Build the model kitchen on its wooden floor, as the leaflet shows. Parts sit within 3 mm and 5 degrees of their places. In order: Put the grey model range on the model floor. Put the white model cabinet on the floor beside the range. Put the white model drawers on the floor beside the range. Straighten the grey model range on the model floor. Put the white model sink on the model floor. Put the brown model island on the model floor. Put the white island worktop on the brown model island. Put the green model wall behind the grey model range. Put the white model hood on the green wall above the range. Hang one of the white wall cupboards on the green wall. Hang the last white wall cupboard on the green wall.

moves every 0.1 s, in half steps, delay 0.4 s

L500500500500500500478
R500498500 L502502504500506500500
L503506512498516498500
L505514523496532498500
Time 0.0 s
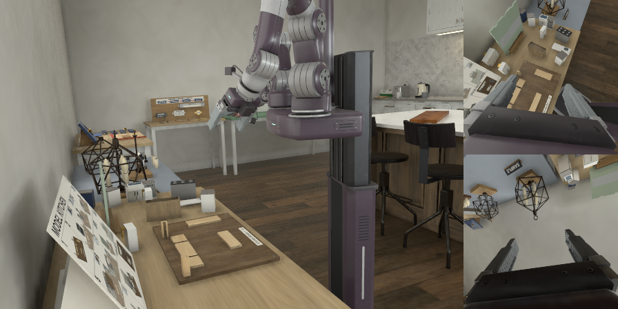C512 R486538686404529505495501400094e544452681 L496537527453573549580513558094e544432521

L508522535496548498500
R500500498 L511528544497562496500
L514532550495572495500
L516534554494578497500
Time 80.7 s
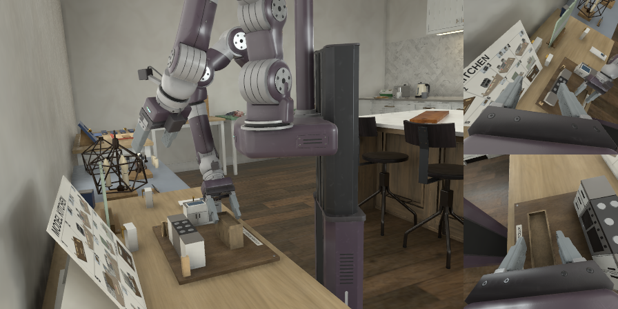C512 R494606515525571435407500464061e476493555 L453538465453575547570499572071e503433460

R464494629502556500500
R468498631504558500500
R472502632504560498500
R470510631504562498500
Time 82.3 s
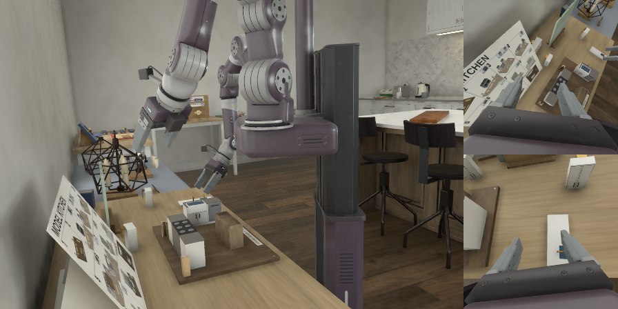C512 R465609612439575473459500591078e503496625 L453538466453575547570499572071e503433460

R500498500
hold
hold
hold
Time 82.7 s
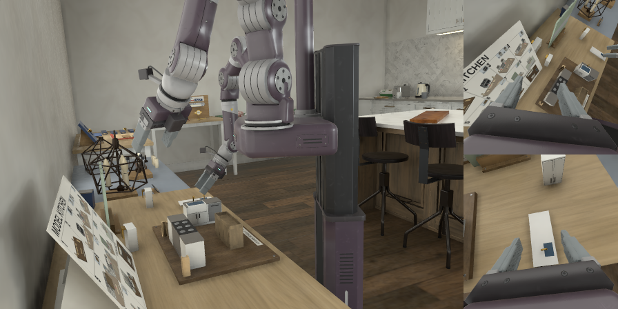C512 R464612619437575481471500596078e503498626 L453538466453575547570499572071e503433460

R500500496
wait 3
R490512497
R481528494498502500500
R475538493
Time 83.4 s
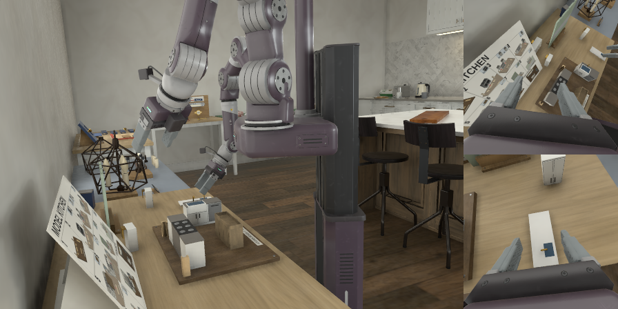C512 R464612619437576481471500596078e503498625 L453538466453575547570499572071e503433460

R475540493
R481532494
R487522494
R494510497
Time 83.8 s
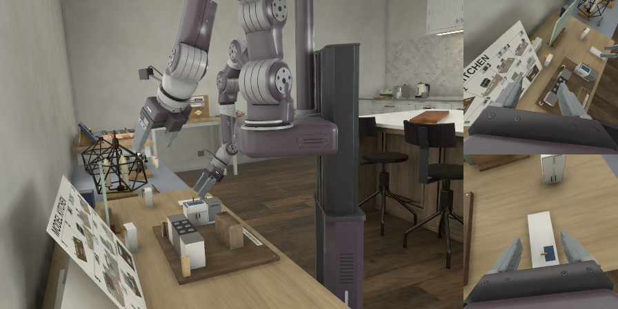C512 R462615618437575481471500596078e501501625 L453538466453575547570499572071e503433460

hold
hold
R502498500500500500469
hold
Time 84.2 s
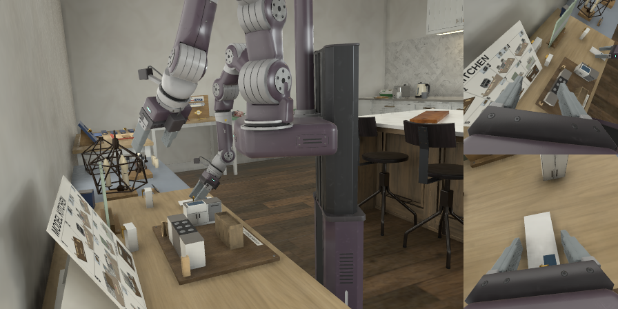C512 R457622617437575481471501596078e497509624 L453538466453575547570499572071e503433460

hold
hold
hold
hold
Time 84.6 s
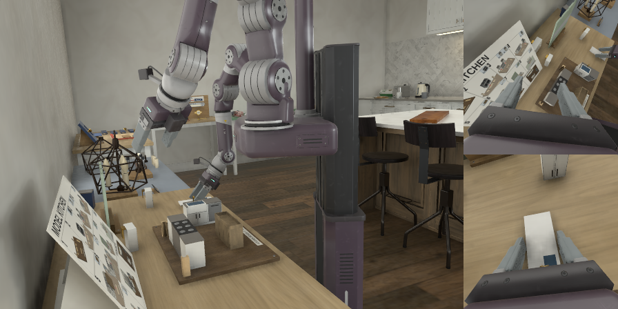C512 R457622617437575481471501596057e497509624 L453538466453575547570499572071e503433460

R503484494502498500500
R506468485500494500500
R517458460500480502500
R530452433498466502500
R543444409498454502500
R549440395498446504500
R552438385496442503500
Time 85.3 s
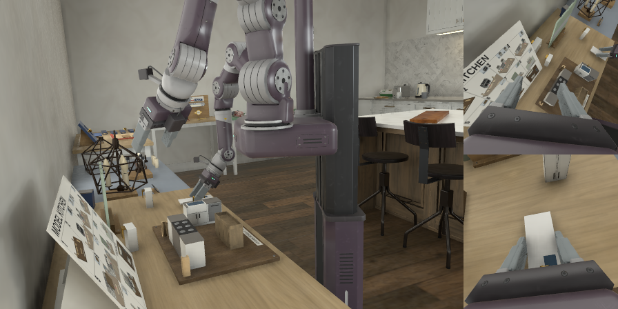C512 R457619616438576480470500595057e497506623 L453538466453575547570499572071e503433460

R552436383496442503500
R554438384496440503500
R553444381494440501500
R549456377496440500500
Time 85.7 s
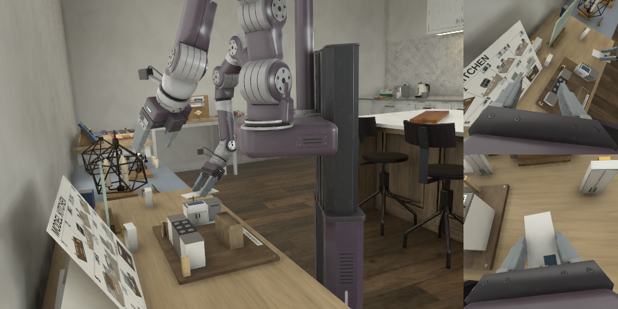C512 R465608599445575463443499582057e498495620 L453538466453575547570499572071e503433460

R544468372498440500500
R540482372502440498500
R538496372504442498500
R538506374504446500500
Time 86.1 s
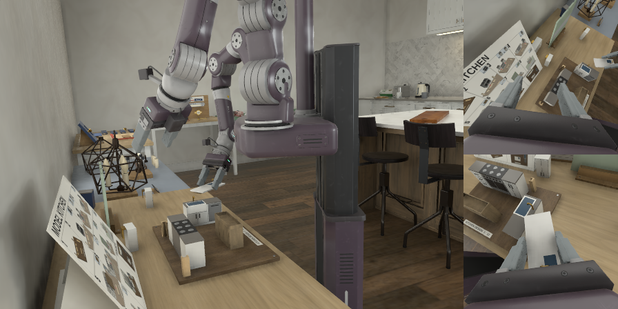C512 R474597578461573444418499557057e494484612 L453538466453575547570499572071e503433460

R541510376502450500500
R543508382500454500500
R544506390498458500500
R538508406498464500500
